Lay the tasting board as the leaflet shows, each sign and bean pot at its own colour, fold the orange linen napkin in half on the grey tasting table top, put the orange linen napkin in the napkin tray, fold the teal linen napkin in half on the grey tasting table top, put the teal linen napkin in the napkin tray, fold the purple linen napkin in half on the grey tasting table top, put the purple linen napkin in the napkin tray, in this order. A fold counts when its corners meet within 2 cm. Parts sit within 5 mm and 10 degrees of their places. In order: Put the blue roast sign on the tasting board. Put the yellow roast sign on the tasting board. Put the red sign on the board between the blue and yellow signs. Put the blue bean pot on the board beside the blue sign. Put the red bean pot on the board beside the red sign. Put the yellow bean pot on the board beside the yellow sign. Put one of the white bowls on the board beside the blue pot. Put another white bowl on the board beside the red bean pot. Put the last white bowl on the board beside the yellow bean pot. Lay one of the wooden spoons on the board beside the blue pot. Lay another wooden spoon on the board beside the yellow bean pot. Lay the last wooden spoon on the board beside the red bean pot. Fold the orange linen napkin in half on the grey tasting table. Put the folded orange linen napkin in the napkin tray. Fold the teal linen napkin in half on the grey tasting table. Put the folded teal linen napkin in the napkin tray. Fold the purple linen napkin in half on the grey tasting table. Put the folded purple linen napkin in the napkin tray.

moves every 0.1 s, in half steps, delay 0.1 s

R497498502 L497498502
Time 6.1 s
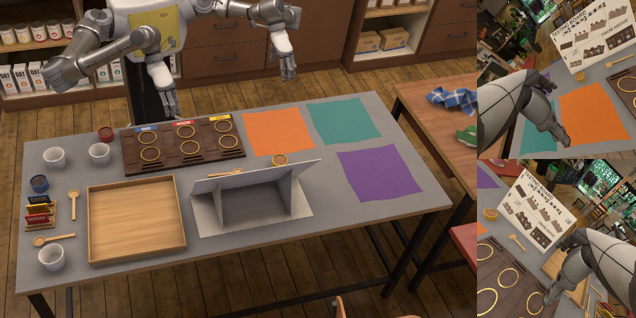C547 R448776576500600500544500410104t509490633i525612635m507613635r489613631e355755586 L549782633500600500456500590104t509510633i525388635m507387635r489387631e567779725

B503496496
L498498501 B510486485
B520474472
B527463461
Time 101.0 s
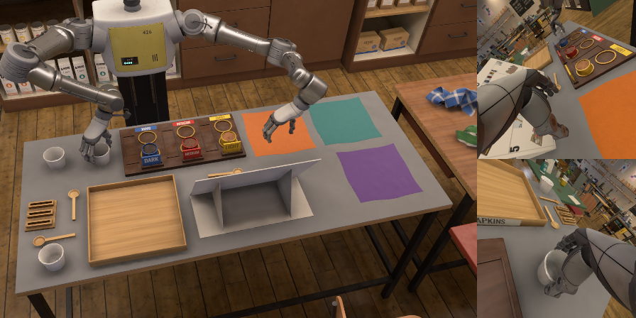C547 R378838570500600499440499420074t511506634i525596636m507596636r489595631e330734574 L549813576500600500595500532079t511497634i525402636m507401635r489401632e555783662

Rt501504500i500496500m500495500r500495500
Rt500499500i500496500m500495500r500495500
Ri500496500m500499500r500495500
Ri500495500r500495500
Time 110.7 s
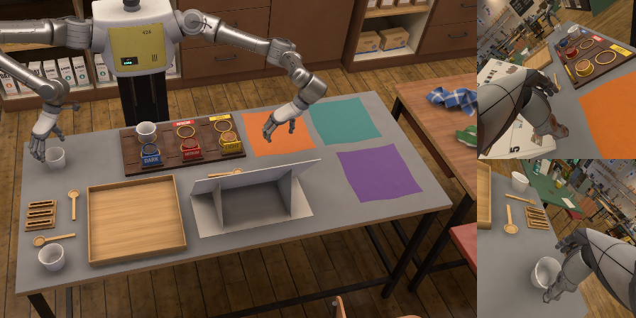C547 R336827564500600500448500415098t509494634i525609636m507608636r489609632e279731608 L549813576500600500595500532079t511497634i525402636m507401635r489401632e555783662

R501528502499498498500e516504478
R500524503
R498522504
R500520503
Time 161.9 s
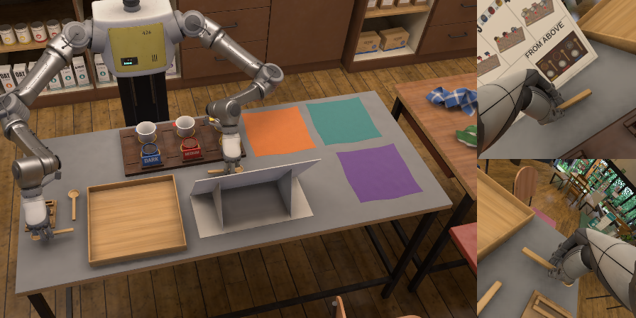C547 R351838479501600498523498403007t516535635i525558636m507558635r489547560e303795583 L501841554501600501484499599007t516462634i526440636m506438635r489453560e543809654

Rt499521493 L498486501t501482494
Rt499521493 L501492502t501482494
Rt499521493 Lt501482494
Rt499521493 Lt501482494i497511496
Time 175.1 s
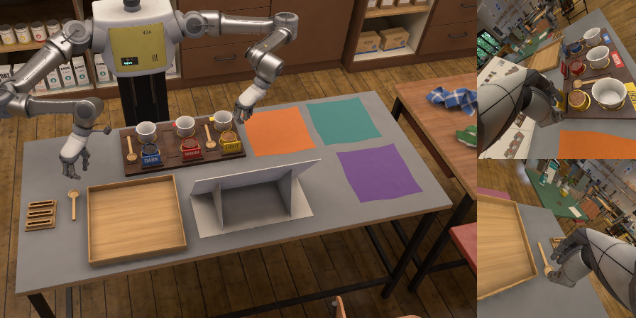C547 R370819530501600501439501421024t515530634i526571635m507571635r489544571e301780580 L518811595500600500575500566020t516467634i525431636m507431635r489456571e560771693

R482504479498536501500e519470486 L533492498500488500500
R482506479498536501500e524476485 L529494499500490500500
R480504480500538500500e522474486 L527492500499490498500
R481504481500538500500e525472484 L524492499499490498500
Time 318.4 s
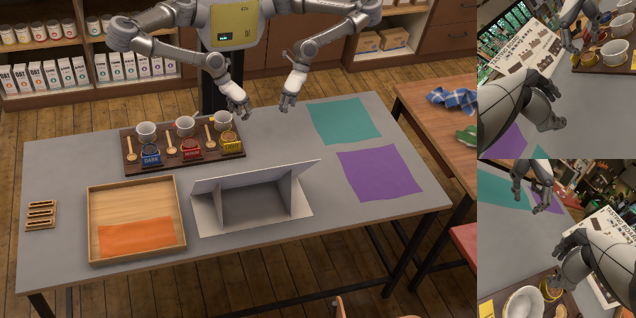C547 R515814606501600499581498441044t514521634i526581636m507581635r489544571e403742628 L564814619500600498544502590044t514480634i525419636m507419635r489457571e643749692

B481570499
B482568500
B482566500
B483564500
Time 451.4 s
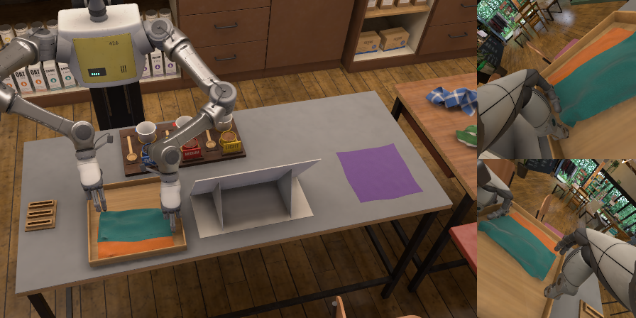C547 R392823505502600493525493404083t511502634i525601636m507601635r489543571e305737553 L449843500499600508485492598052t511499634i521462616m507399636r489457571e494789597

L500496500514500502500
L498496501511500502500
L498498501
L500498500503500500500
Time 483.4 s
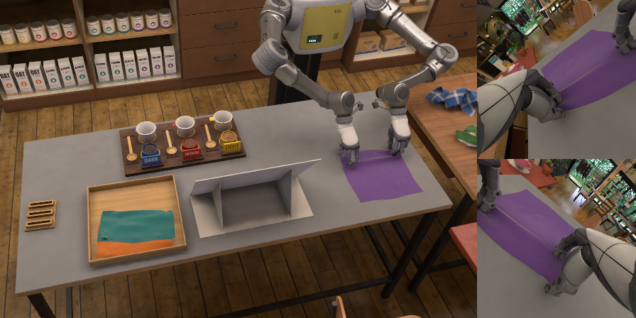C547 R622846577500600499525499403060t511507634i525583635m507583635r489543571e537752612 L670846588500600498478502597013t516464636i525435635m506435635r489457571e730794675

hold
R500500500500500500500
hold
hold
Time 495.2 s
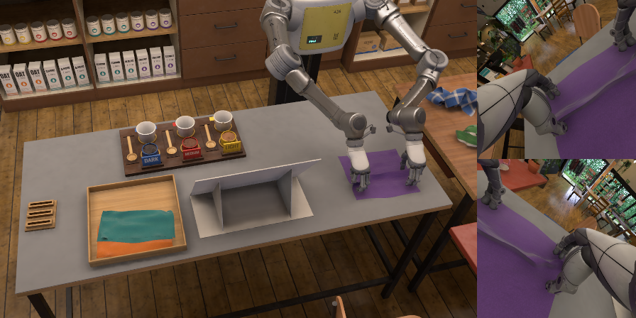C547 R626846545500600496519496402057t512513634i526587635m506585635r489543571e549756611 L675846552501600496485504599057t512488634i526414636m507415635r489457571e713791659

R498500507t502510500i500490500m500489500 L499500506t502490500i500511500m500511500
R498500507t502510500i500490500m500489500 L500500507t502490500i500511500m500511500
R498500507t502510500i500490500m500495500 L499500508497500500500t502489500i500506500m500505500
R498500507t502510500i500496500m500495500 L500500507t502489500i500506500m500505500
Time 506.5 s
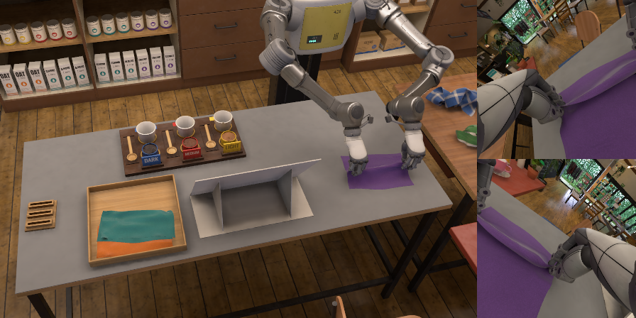C547 R624839551501600493519493402000t517541634i525554635m507553635r489546560e544751612 L675840559501600493484507599000t517460634i526447635m506448635r489454561e720789663

Rt501514495 Lt501487495
Rt501514495 Lt501486495
Rt501514495 Lt501486495
Rt501514495 Lt501486495
Rt501514495 Lt501486495
Rt501514495 Lt501486495
Rt501514495 Lt501486495
Rt501514495 Lt501486495
Rt501514495 Lt501486495
Rt501514495 Lt501486495
Rt501514495 Lt501486495
Rt501514495 Lt501486495
Rt501514495 Lt501486495
Rt501514495 Lt501486495
Rt501514495 Lt501486495
Rt501514495 Lt501486495
Rt501514495 Lt501486495
Rt501514495 Lt501486495
R498492501t501515495i498493497m499492496 L498492504497500500500t501485495i497508497
R498484501497500500500t501515495 L498486504t501485495
R500474503t501515495 L499476506t501485495m500507496
R499468506497498500500t501515495e502480503 L499468508497500500500t501485495
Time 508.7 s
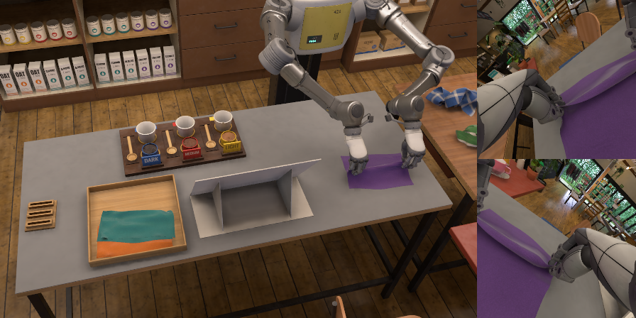C547 R624837551501600492519492402000t517541634i525554635m507553635r489546560e543750612 L674838559502600492484508598000t517460634i526447635m506448635r489454561e720789663

R499462506t501515495 L499464508t501485495
R498460504497498500500t501515495 L499464508497498500500t501485495i497509497e503482498
R498460501t501515495 L499464508t501485495e503478498
R500462503497498500500t501515495 L499464508t502484494
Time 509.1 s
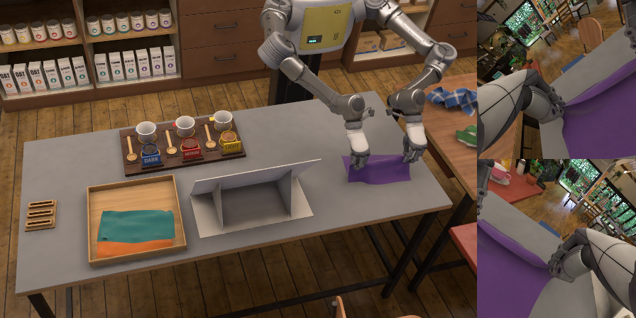C547 R624830552502599490520490403000t517541634i525554635m507553636r489546560e542745613 L674831561502599490483510598000t517460634i526448635m507448635r489454561e722786664

R500462503497498500500t501515495 L499464508497500500500t502483494
R498462504497498500500t501515495 L499464508t502483495
R498460504t501515495i498492498 L499464508497498500500t502483495
R498460504497498500500t501515495 L499464508497498500500t502483494
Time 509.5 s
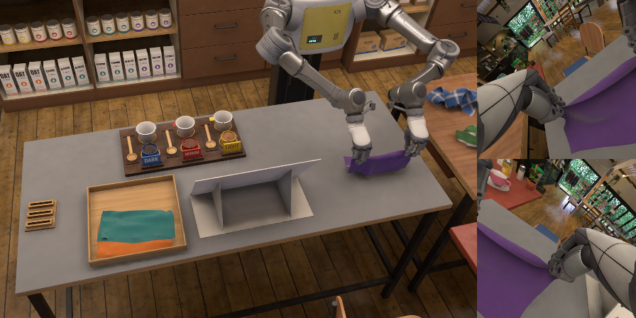C547 R624822552502599488521488403000t517541634i526554635m507553636r489546560e540740614 L674823562502599488483512598000t517460634i526448635m507448635r489454561e723782664

R498460501t501516495e498480507 L499464508t502483494i497509496m499508496
R498460501497498500500t502517494i498492497m499491496e500478507 L499464508497500500500t502483494
R498466504t502517494e499482506 L498466507t502483494
R498472504499498498500t502517494i497492497e502488503 L499474506t502483494
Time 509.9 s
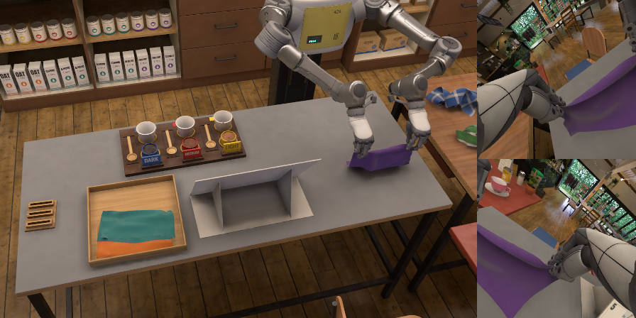C547 R624814552503599487522486404000t517540634i526553635m508552636r489546560e539735616 L674816563502599486483514597000t517460635i527449635m506449635r489454561e725779665

R500482503t502518494e501494502 L501484504500498500500t502483494
Rt502518494 Lt502482494
Rt502518494 Lt502482494
Rt502518494m498491495 Lt502482494
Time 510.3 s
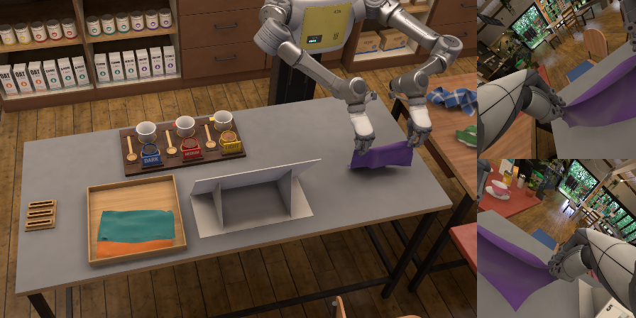C547 R624811552504599486523486404000t517540635i525553635m508552636r489546560e538733617 L674814564502599486482514597000t517461635i527449635m506449635r489454561e725777665

Rt502518494 Lt502482494
Rt502518494 Lt502482494
Rt502518494 Lt502482494
Rt502518494 Lt502482494
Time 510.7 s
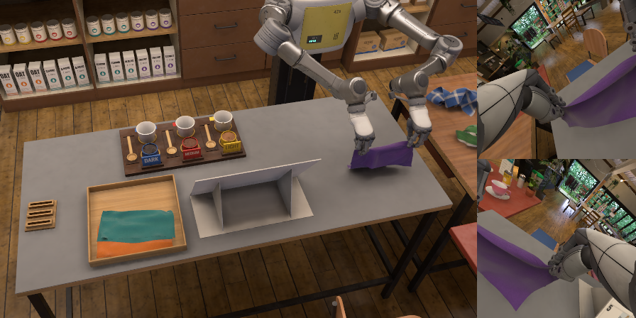C547 R624811552504599486523486404000t517540635i525553635m508552636r489546560e538733617 L674814564502599486482514597000t517461635i527449635m506449635r489454561e725777665

Rt502518494 Lt502482494
Rt502518494 Lt502482494
Rt502518494 Lt502482494
Rt502518494 Lt502482494
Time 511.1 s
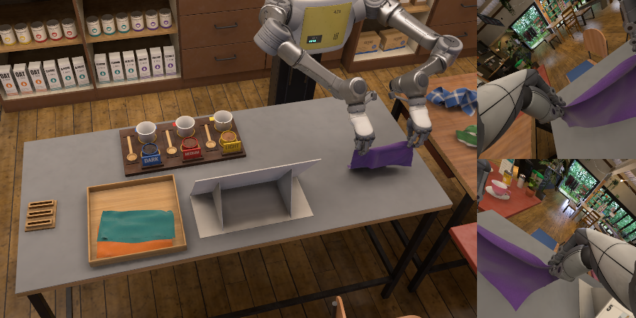C547 R624811552504599486523486404000t517541635i525553635m508552636r489546560e538733617 L674814564502599486482514597000t517461635i527449635m506449635r489454561e725777665

Rt502518494 Lt502482494
Rt502518494 Lt502482494
Rt502518494 Lt502482494
Rt502518493 Lt502482494
Rt502518493 Lt502482494
Rt502518494 Lt502482494
Rt502518494 Lt502482494
Rt502518494 Lt502482494
Rt502518494 Lt502482494
Rt502518494 Lt502482494
Rt502518494 Lt502482494
Rt502518493 Lt502482494
Rt502518493 Lt502482494
Rt502518494 Lt502482494
Rt502518494 Lt502482494
Rt502518494 Lt502482494
Rt502518494 Lt502482494
Rt502518494 Lt502482494
Rt502518494 Lt502482494
Rt502518494 Lt502482494
Rt502518494 Lt502482494
Rt502518493 Lt502482494
Rt502518493 Lt502482494
Rt502518494 Lt502482494
Rt502518494 Lt502483494
Rt502518494 Lt502483494
Rt502518494 Lt502482494
Rt502518494 Lt502482494
Rt502518494 Lt502482494
Rt502518494 Lt502482494
Rt502518493 Lt502482494
Rt502518493 Lt502482494
Rt502518494 Lt502482494
Rt502518494 Lt502482494
Rt502518494 Lt502482494
Rt502518494 Lt502482494
Rt502518494 Lt502482494
Rt502518494 Lt502482494
Rt502518494 Lt502482494
Rt502518493 Lt502482494
Rt502518493 Lt502482494
Rt502518494 Lt502482494
Rt502518494 Lt502482494
Rt502518494 Lt502482494
Rt502518494 Lt502482494
Rt502518494 Lt502482494
Rt502518494 Lt502482494
Rt502518494 Lt502482494
Rt502518493 Lt502482494
Rt502518493 Lt502482494
Rt502518494 Lt502482494
Rt502518494 Lt502482494
Rt502518494 Lt502482494
Rt502518494 Lt502482494
Rt502518494 Lt502482494
Rt502518494 Lt502482494
Rt502518494 Lt502482494
Rt502518493 Lt502482494
Rt502518493 Lt502482494
Rt502518494 Lt502482494
Rt502518494 Lt502482494
Rt502518494 Lt502482494
Rt502518494 Lt502482494
Rt502518494 Lt502482494
Rt502518494 Lt502482494
Rt502518494 Lt502482494
Rt502518493 Lt502482494
Rt502518493 Lt502482494
Rt502518494 Lt502482494
Rt502518494 Lt502482494
Rt502518494 Lt502482494
Rt502518494 Lt502482494
Rt502518494 Lt502482494
Rt502518494 Lt502482494
Rt502518494 Lt502482494
Rt502518493 Lt502482494
Rt502518493 Lt502482494
Rt502518494 Lt502482494
Rt502518494 Lt502482494
Rt502518494 Lt502482494
Rt502518494 Lt502482494
Rt502518494 Lt502482494
Rt502518494 Lt502482494
Rt502518494 Lt502482494
Rt502518494 Lt502482494
Rt502518493 Lt502482494
Rt502518493 Lt502482494
Rt502518494 Lt502482494
Rt502518494 Lt502482494
Rt502518494 Lt502482494
Rt502518494 Lt502482494
Rt502518494 Lt502482494
Rt502518494 Lt502482494
Rt502518493 Lt502482494
Rt502518493 Lt502482494
Rt502518494 Lt502482494
Rt502518494 Lt502482494
Rt502518494 Lt502482494
Rt502518494 Lt502482494
Rt502518494 Lt502482494
Rt502518494 Lt502483494
Rt502518494 Lt502483494
Rt502518494 Lt502482494
Rt502518493 Lt502482494
Rt502518493 Lt502482494
Rt502518494 Lt502483494
Rt502518494 Lt502483494
Rt502518494 Lt502482494
Rt502518494 Lt502482494
R499494498498500501500t502518494 L499498498499500498500t502482494
R501486492t502518494 L500498493t502483494
R503482488497500500500t502518494 L500500490497500500500t502483494
R505480486t502518493 L500502487t502482494
R505480486497498500500t502518493 L500502487497500500500t502482494
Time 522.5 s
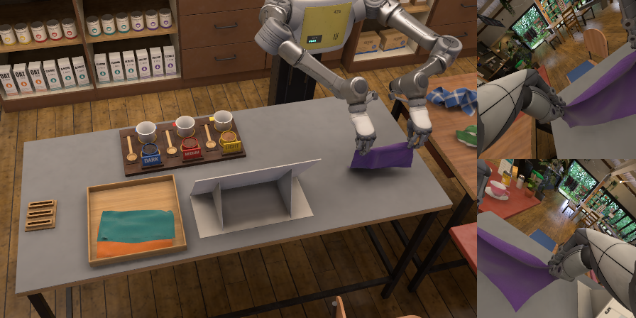C547 R624809550503599485523485404000t517541635i526553635m508552636r489546560e539732617 L674814562503599485482515597000t517461635i527449635m506449635r489454561e724778664

R503480488t502518494 L502500486t502482494
R503482488497500500500t502518494 L500500487497500500500t502482494
R502482486t502518494 L500500487t502482494
R503486490497500500500t502518494 L500502490497500500500t502482494
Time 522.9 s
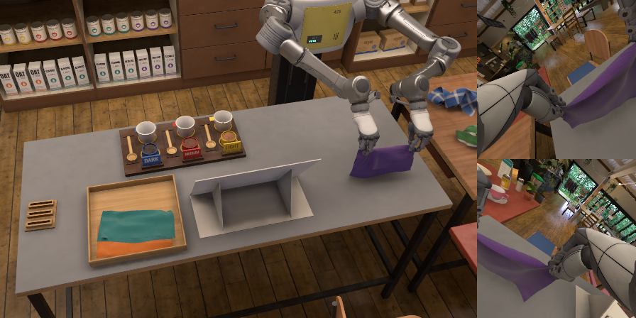C547 R626806547504599484524483404000t517541635i525553635m508552636r489546560e540732617 L674815558503599484482516597000t517461635i527449635m506449635r489454561e722778663

R501492494t502518494 Lt502482494
Rt502518494 L500500500t502482494
Rt502518494 Lt502482494
R498502507t502518494 L499502506t502482494
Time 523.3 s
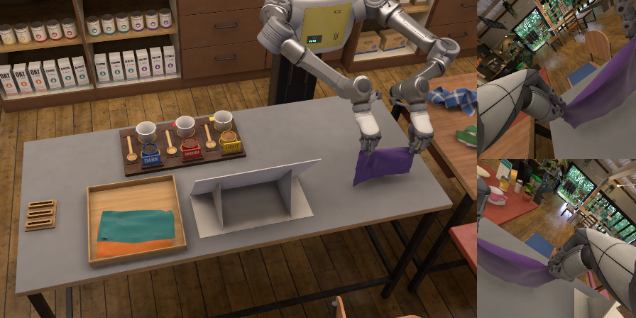C547 R626804545504598483524482404000t517541635i526553635m508552636r489546560e541731617 L674815557503598483482518597000t517461635i527449635m506449635r489454561e722779662

R496508515t502518493 L496508515t502482494
R495512521t502518493 L495512521t502482494
R494512522t502518494 L497514522t502482494
R494512522t502518494 L495514521t502482494e506502505
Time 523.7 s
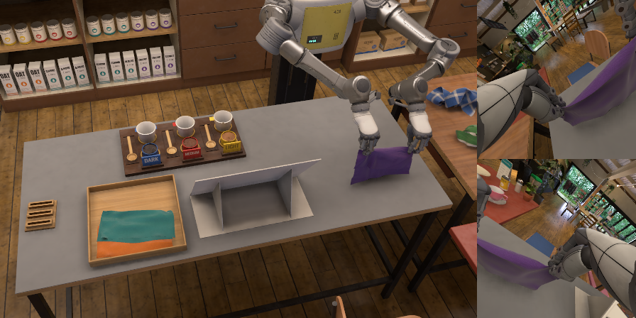C547 R626806547504598483524482404000t517541635i525553635m508552636r489546560e539732617 L674817558503598483482518597000t517461635i527449635m506449635r489454561e723780663

R495512521t502518494e502504499 L495512521t502482494e504504505
R495514521t502518494 L495512521t502482494
R494516522t502518494 L495516524t502482494
R492520523t502518494 L495522524t502482494
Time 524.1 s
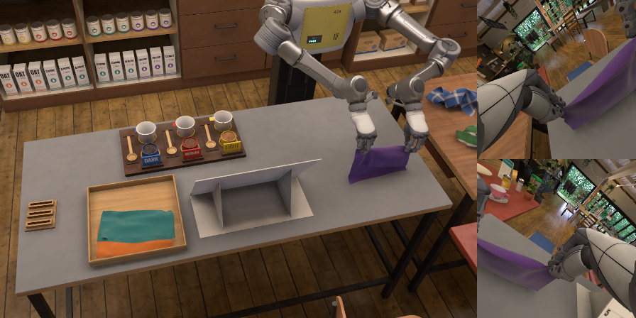C547 R625809551504598483524482404000t517541635i525553635m508552636r489546560e538733617 L673820563503598482482518597000t517461635i527449635m506449635r489454561e725782665

R493520525t502518494 L493520525t502482494
R493520525t502518493 L495520524t502482494
R493518525t502518493 L495520526t502482494
R493518525t502518494 L495518524t502482494
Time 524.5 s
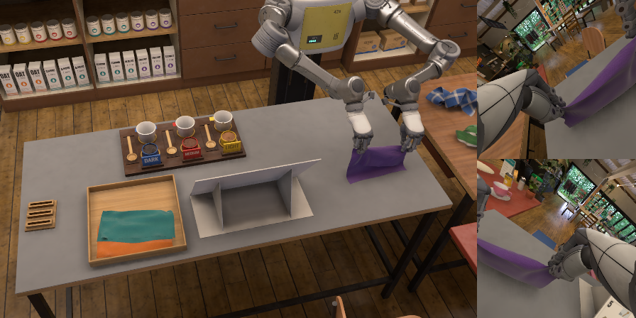C547 R623814556504598483524482404000t517541635i525553635m508552636r489546560e536735616 L672825568503598482482518597000t517461635i527449635m506449635r489454561e726785668

R493520525t502518494 L493518525t502482494
R493520525t502518494 L495520524t502482494
R495520524t502518494e503508498 L493520525t502482494
R495518524t502518494 L495520524t502482494
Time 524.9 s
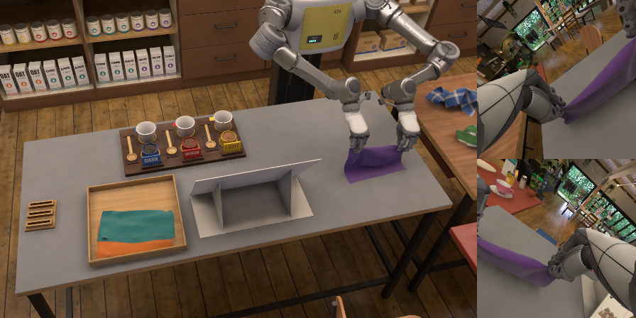C547 R622818560504598483524482404000t517541635i525553635m508552636r489546560e534738616 L671828572503598482482518597000t517461635i527449635m506449635r489454561e728789670

R495518526t502518494 L495520524t502482494e505506506
R493518525t502518494 L495518524t502482494e506506508
R493520525t502518494 L493518525t502482494
R493520525t502518493 L495520526t502482494
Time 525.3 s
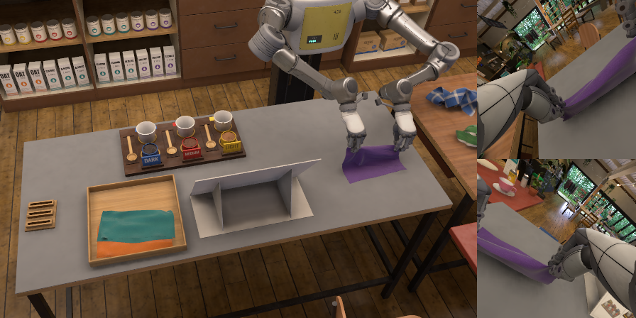C547 R621822565504598482524482404000t517541635i526553635m508552636r489546560e533739616 L670833576503598482482518597000t517461635i527449635m506449635r489454561e729791672

R493520525t502518493 L496520525t502482494
R493518525t502518494 L495518524t502482494
R492520523t502518494 L495520524t502482494
R492520523t502518494 L493520525t502482494
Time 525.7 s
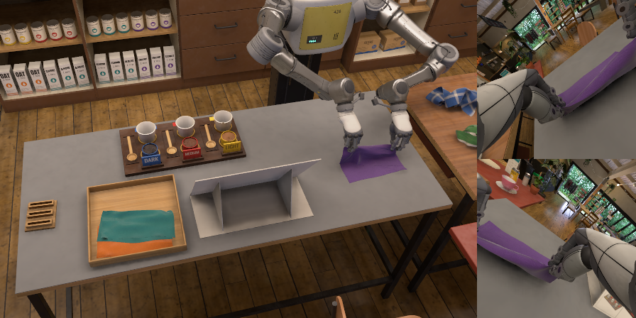C547 R620827570504598483524482405000t517541635i525553635m508552636r489546560e532742615 L668838582503598482482518597000t517461635i527449635m506449635r489454561e730794674

R495518524t502518494 L493520525t502482494
R495518524t502518494 L495516521t502482494
R493520525t502518494e505514496 Lt502482494
R492520523t502518494e500512497 Lt502482494
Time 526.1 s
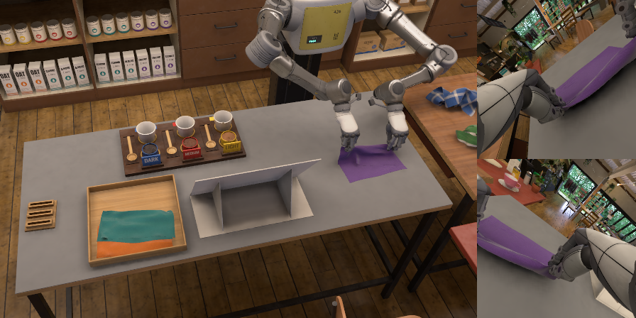C547 R619831574504598483524482404000t517541635i525553635m508552636r489546560e531745614 L667842586503598482482518597000t517461635i527449635m506449635r489454561e731798677

R494520522t502518494e500512497 L498500501t502482494
R494522522t502518493 Lt502482494
R494522522t502518493 Lt502482494
R493520525t502518494 Lt502482494
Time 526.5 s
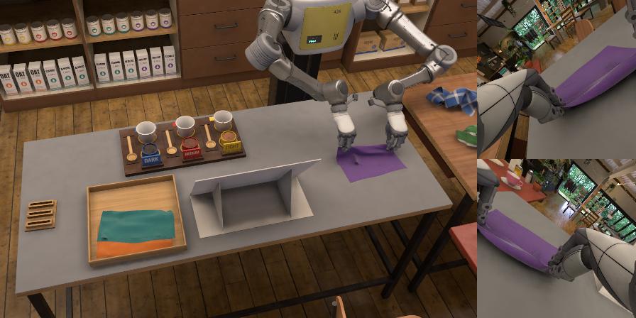C547 R618836579504598483524482404000t517541635i525553635m508552636r489546560e531748614 L667843587503598483482518597000t517461635i527449635m506449635r489454561e731798677

R493520525t502518494 Lt502482494
R494520522t502518494 Lt502482494
R494522522t502518494 Lt502482494
R494516519t502518494 L498498501t502482494
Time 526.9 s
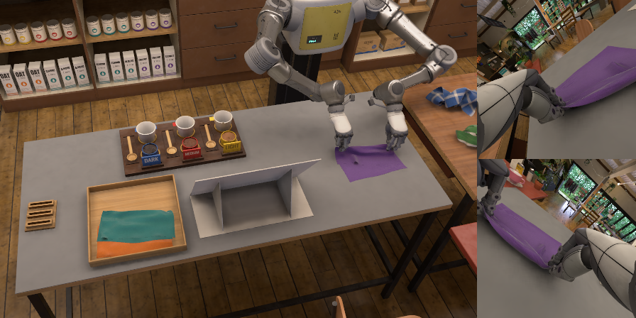C547 R616841584504598483524482404000t517541635i525553635m508552636r489546560e530752613 L667843587503598483482518597000t517461635i527449635m506449635r489454561e731798677

Rt502518494 Lt502482494
Rt502518493 L500498503t502482494
Rt502518493 Lt502482494
Rt502518494 Lt502482494
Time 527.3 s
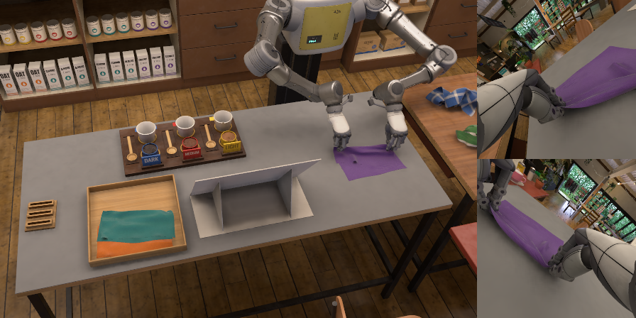C547 R616843586504598483524482404000t517541635i525553635m508552636r489546560e530754613 L667843587503598483482518597000t517461635i527449635m506449635r489454561e731798677

Rt501514495i499495498m498495497r500500501 L500500503t501486495i497504498m500504497
R496502505t499499499i501510502m500510500r500499505 L499502506t499501499i501490502m501489501r500501504
R496504508t497482499i501525501m500522500r500499506 L499502508t497517500i502471503m501471502r500501506
R497504510t496476499i500531500m499526500r500497508 L499502508t496523500i500468501m500468501r500503508
R499500508t497479500i500522499m499521500r500498507 L496502508t497520500i500477498m500479499r500502507
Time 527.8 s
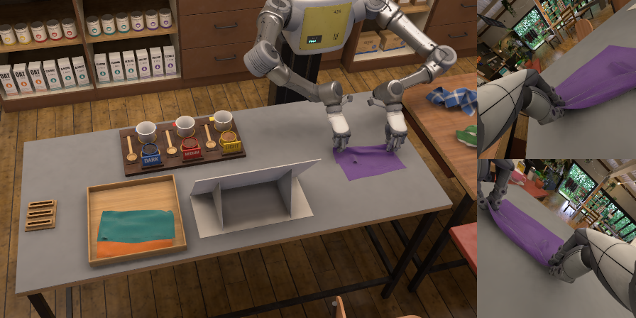C547 R615844587504598483524482404001t517540634i526557636m508558635r489545563e530754613 L667843587503598483482518597001t517461634i526445636m507442635r489455563e731798677

R499500508i499511498m499513499 L498500507i498489497
Rm500506500 L498498507i499496499
R499498506e504496499 L498498507
R498496507i500501500m500501500 L498496507
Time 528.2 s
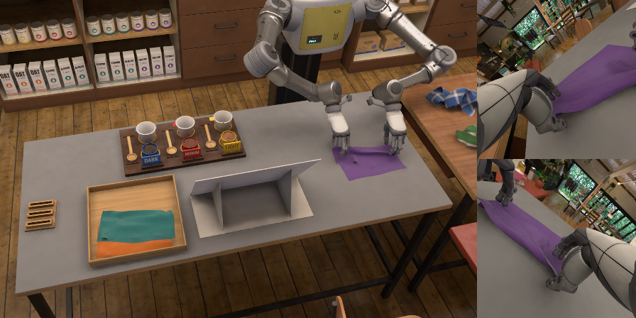C547 R615844588504598483524482404052t513516634i526584636m507584635r489543571e530755613 L667844588503598483482518597053t513484634i526415635m507415635r489457571e731799677

R499492508 L498492507t500499500
R498486507t500501500 L498486507
R499480506 L499480506
R500472503 L500472503e501478492
